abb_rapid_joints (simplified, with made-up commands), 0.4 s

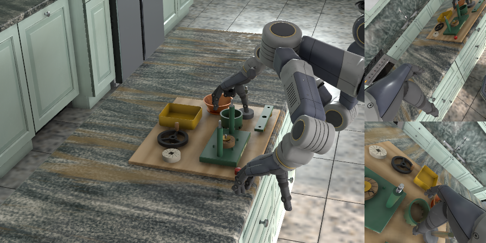R joints 32 19 -3 96 12 -80 -17, 493 -385 964, -1 0 -100, 98 -18 -1, 92, tips 15 -7 124, 24 100 125, 6 100 126, -10 40 66, -22 39 60. L joints -21 100 102 122 -66 -101 -135, 369 290 1084, 0 0 -100, -82 57 0, 96, tips 15 12 123, 21 -105 124, 4 -106 125, -13 -107 122, -28 -104 102. Torso joints 696. Base. Camera 384 1392 1865, 14 -87 -47, -99 -14 -3
T_ROB_R: MoveAbsJ [32.3,19.2,-3.2,96.2,12.3,-80.4,-16.8], v10, fine, tool0;
T_ROB_R: g_MoveTo 91.9;
T_ROB_R: Set_thumb [15.4,-6.9,124.5];
T_ROB_R: Set_index [23.9,100.0,125.4];
T_ROB_R: Set_middle [5.8,100.1,125.6];
T_ROB_R: Set_ring [-9.8,40.3,66.2];
T_ROB_R: Set_little [-21.5,38.9,59.9];
T_ROB_L: MoveAbsJ [-21.3,100.0,102.0,121.8,-66.2,-100.9,-135.3], v10, fine, tool0;
T_ROB_L: g_MoveTo 96.0;
T_ROB_L: Set_thumb [15.1,12.3,123.0];
T_ROB_L: Set_index [21.1,-105.3,124.3];
T_ROB_L: Set_middle [4.0,-106.4,125.0];
T_ROB_L: Set_ring [-12.5,-106.9,121.6];
T_ROB_L: Set_little [-28.1,-104.4,102.2];
Set_torso [696.1];
Set_base [0.0,0.0,0.0];

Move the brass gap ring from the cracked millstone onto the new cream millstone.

T_ROB_R: MoveAbsJ [32.3,19.2,-3.3,96.2,12.3,-80.4,-16.8], v10, fine, tool0;
T_ROB_R: g_MoveTo 71.4;
T_ROB_R: Set_thumb [15.3,-12.5,123.3];
T_ROB_R: Set_index [15.6,106.0,124.2];
T_ROB_R: Set_middle [5.5,43.3,81.4];
T_ROB_R: Set_ring [-9.9,40.4,66.3];
T_ROB_R: Set_little [-21.4,38.9,60.0];
T_ROB_L: Set_thumb [15.1,12.0,123.1];
T_ROB_L: Set_index [21.1,-105.7,124.2];
Set_base [0.0,-0.1,0.0];
